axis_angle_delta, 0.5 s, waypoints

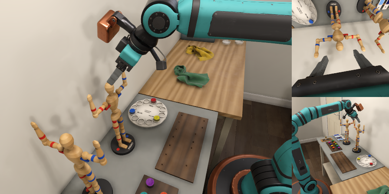R 651 192 393, 62 15 -77, -23 97 0, 80. Camera 324 562 679, 41 -66 -63, -88 -48 -7

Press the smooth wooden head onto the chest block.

position: -4.5 -1.1 5.9
